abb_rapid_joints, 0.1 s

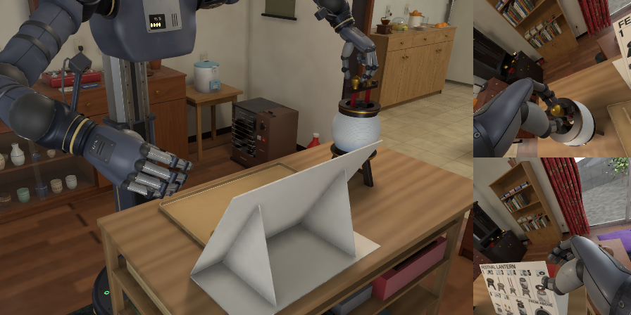R joints 37 52 -20 66 -71 52 -171, 654 -381 326, 18 86 -48, 98 -20 1, 34, tips 15 23 125, 21 71 125, 4 71 125, -12 72 122, -28 74 109. L joints 110 67 -117 110 62 -57 62, 559 338 330, -1 -1 -100, -99 -15 1, 32, tips 15 -23 124, 24 -70 125, 7 -70 126, -10 -40 66, -21 -39 59. Torso joints 837. Base. Camera 1157 -756 618, -64 65 -41, 71 70 1
T_ROB_R: MoveAbsJ [36.6,51.5,-20.3,65.8,-71.4,52.2,-171.1], vmax, fine, tool0;
T_ROB_R: g_MoveTo 33.7;
T_ROB_R: Set_thumb [14.6,22.7,124.5];
T_ROB_R: Set_index [21.0,71.3,125.1];
T_ROB_R: Set_middle [4.0,71.4,124.8];
T_ROB_R: Set_ring [-12.4,71.9,121.7];
T_ROB_R: Set_little [-27.5,74.2,108.8];
T_ROB_L: MoveAbsJ [109.9,66.9,-117.5,109.8,62.0,-57.5,62.1], vmax, fine, tool0;
T_ROB_L: g_MoveTo 32.3;
T_ROB_L: Set_thumb [15.1,-22.8,124.1];
T_ROB_L: Set_index [23.6,-69.9,125.0];
T_ROB_L: Set_middle [6.7,-70.4,125.7];
T_ROB_L: Set_ring [-9.8,-40.3,66.0];
T_ROB_L: Set_little [-21.1,-38.6,59.5];
Set_torso [837.0];
Set_base [0.0,0.0,0.0];

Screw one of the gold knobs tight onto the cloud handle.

T_ROB_R: MoveAbsJ [36.7,51.5,-20.3,65.6,-71.3,52.3,-171.3], vmax, fine, tool0;
T_ROB_R: g_MoveTo 34.1;
T_ROB_R: Set_thumb [14.7,22.3,124.6];
T_ROB_R: Set_index [20.9,71.4,125.1];
T_ROB_R: Set_middle [4.0,70.8,124.9];
T_ROB_R: Set_ring [-12.4,71.7,121.7];
T_ROB_R: Set_little [-27.5,74.1,108.8];
T_ROB_L: MoveAbsJ [107.7,59.5,-115.4,109.3,57.5,-75.4,90.7], vmax, fine, tool0;
T_ROB_L: g_MoveTo 32.6;
T_ROB_L: Set_thumb [15.2,-22.9,124.2];
T_ROB_L: Set_index [23.6,-69.6,125.0];
T_ROB_L: Set_middle [6.7,-70.9,125.6];
T_ROB_L: Set_ring [-9.9,-40.3,65.8];
T_ROB_L: Set_little [-20.8,-38.6,59.5];
Set_base [0.0,-0.2,0.0];
